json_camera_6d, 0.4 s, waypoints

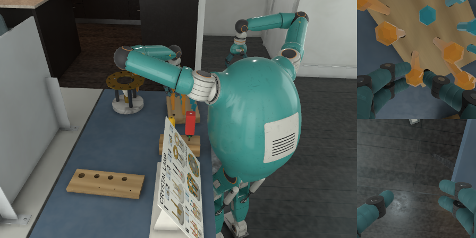R 325 -291 1590, -2 80 60, -99 7 -12, 58, tips 0 -38 145, 12 37 147, -12 36 147. L -25 -134 1497, -2 80 60, 87 31 -39, 14, tips 0 15 144, 12 -15 145, -12 -16 146. Base. Camera 933, 2 -80 -60
{"right": {"position": [0.325, -0.291, 1.590], "rotation": [0.133, 0.595, -0.793, -0.991, 0.067, -0.116], "gripper": 0.058, "thumb": [0.000, -0.038, 0.145], "index": [0.012, 0.037, 0.147], "middle": [-0.012, 0.036, 0.147]}, "left": {"position": [-0.025, -0.134, 1.497], "rotation": [0.498, -0.516, 0.697, 0.867, 0.313, -0.388], "gripper": 0.014, "thumb": [0.000, 0.015, 0.144], "index": [0.012, -0.015, 0.145], "middle": [-0.012, -0.016, 0.146]}, "base": [0.000, 0.000, 0.000]}

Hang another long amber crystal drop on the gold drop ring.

{"right": {"position": [0.325, -0.291, 1.590], "rotation": [0.133, 0.595, -0.793, -0.991, 0.066, -0.117], "gripper": 0.058, "thumb": [0.000, -0.038, 0.145], "index": [0.012, 0.037, 0.147], "middle": [-0.012, 0.037, 0.147]}, "left": {"position": [-0.033, -0.183, 1.462], "rotation": [0.499, -0.517, 0.696, 0.867, 0.313, -0.388], "gripper": 0.000, "thumb": [0.000, -0.007, 0.133], "index": [0.012, 0.002, 0.139], "middle": [-0.012, 0.004, 0.138]}, "base": [0.000, 0.000, 0.000]}
